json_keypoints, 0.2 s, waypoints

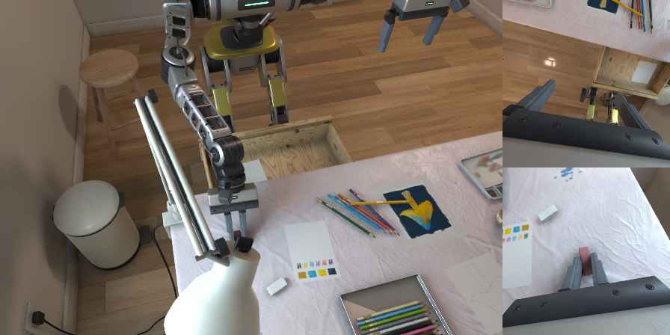R 746 -213 139, 60 -5 -80, -7 -100 0, 19. L 492 265 422, 0 0 -100, 0 -100 0, 110. Camera 1116 -276 893, -59 15 -79, 25 97 0
{"right": {"points": [673.8, -207.8, 234.3, 747.3, -194.3, 138.5, 744.4, -232.7, 138.6]}, "left": {"points": [492.2, 264.5, 541.7, 492.2, 199.5, 421.7, 492.2, 329.5, 421.7]}}

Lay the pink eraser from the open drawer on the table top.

{"right": {"points": [672.9, -205.8, 229.4, 746.1, -192.8, 133.3, 743.3, -230.2, 133.4]}, "left": {"points": [493.0, 264.7, 542.0, 493.0, 199.7, 422.0, 493.0, 329.7, 421.9]}}
